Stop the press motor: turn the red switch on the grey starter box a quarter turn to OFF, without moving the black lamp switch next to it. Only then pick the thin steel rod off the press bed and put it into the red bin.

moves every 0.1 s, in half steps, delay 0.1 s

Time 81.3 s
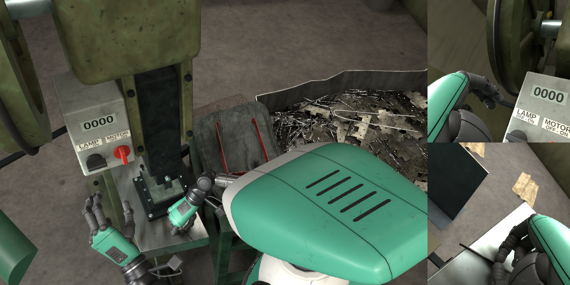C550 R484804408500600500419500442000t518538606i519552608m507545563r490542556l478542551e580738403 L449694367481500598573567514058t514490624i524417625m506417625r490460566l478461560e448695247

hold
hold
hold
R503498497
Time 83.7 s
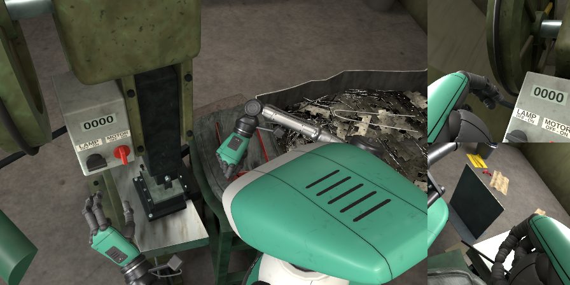C550 R525753431503599489439493421000t518538606i519552608m507545563r490542556l478542551e609714419 L449694367481500598573567514058t514490624i524417625m506417625r490460566l478461560e448695247

R544512608491476498500e449478540
R528516604491476498500e435470547
R518518595491478498500e424468545
R509516577494484498500e424476535
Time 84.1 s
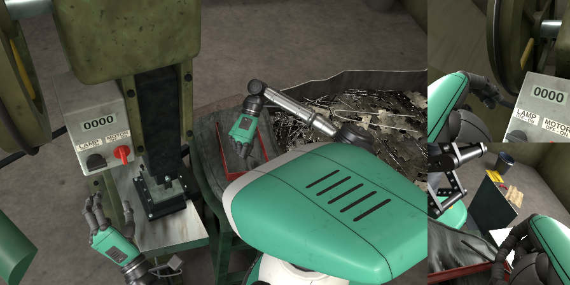C550 R535755452506598483453488413000t518538606i519552608m507545563r490542556l478542551e600709427 L449694367481501598573567514058t514490624i524417625m506417625r490460566l478461560e448695247

R501510557498488499500e435482523
R498506530500492500500e460490513
hold
hold
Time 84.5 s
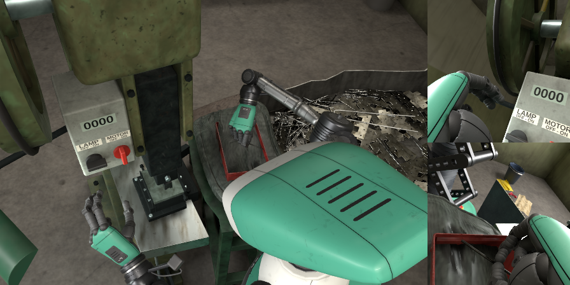C550 R536757464509598480460485409000t518538606i519552608m507545563r490542556l478542551e587705432 L449694367481500598573567514058t514490624i524417625m506417625r490460566l478461560e448695247

hold
hold
hold
hold
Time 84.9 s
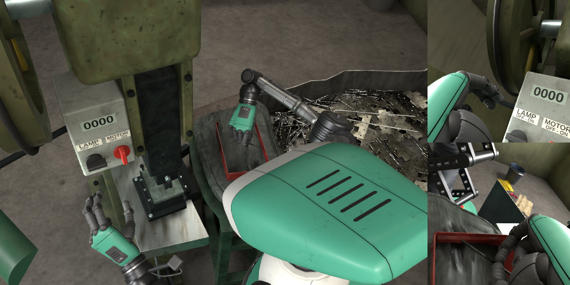C550 R536758464509598481461485409000t518538606i519552608m507545563r490542556l478542551e587705432 L449694367481500598573567514058t514490624i524417625m506417625r490460566l478461560e448695247

hold
hold
hold
hold
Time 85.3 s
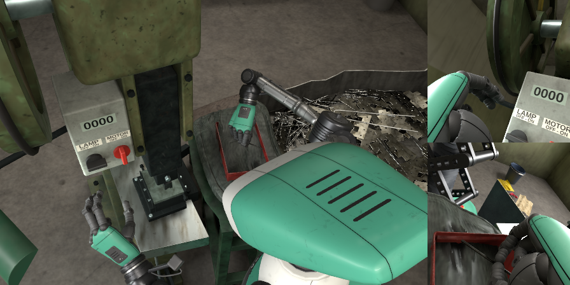C550 R536758464509598481461486409000t518538606i519552608m507545563r490542556l478542551e587705432 L449694367481500598573567514058t514490624i524417625m506417625r490460566l478461560e448695247

hold
hold
hold
hold
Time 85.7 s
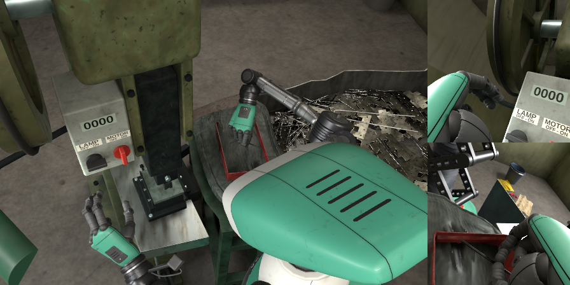C550 R536758464509598481461486409000t518538606i519552608m507545563r490542556l478542551e587705432 L449694367481500598573567514058t514490624i524417625m506417625r490460566l478461560e448695247

hold
hold
hold
hold
